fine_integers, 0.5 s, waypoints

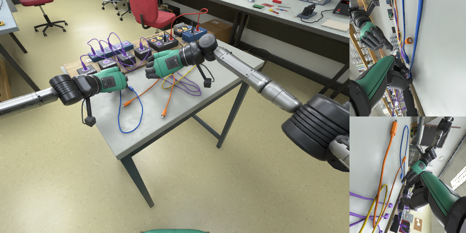R 659 80 56, 61 56 -56, -65 76 5, 13, tips 15 28 124, 15 68 126, 7 44 74, -10 40 66, -21 39 60. L 652 215 14, 81 19 -55, -25 97 -4, 0, tips 14 -37 124, 18 -57 126, 7 -43 71, -10 -40 63, -21 -39 57. Base. Head 0 40. Camera 162 0 400, 64 0 -77, 0 -100 0
65880,8014,5603,-7402,20719,4592,1318,1468,2751,12385,1502,6760,12557,653,4376,7376,-990,4045,6584,-2146,3892,5968,65180,21473,1407,-2981,21371,1044,0,1435,-3679,12393,1781,-5721,12648,658,-4332,7059,-985,-4010,6278,-2109,-3945,5681,0,0,0,5,6966

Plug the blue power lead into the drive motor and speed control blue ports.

63875,12087,5567,-7404,20721,4589,1413,1461,2755,12388,1482,6769,12553,649,4376,7367,-1004,3948,6452,-2059,3893,5880,63015,26134,4091,-3004,21350,1098,4,1618,-4430,12209,1779,-4604,12323,661,-4342,6562,-975,-4116,5748,-2091,-4021,5290,12,-75,7,31,6955
